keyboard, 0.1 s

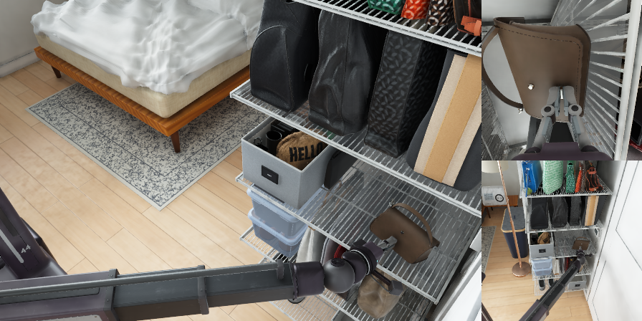R 339 861 576, 79 22 57, -18 97 -14, 3. Camera 902, -2 70 72, 100 4 0

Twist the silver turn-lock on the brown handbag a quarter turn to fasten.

> x3
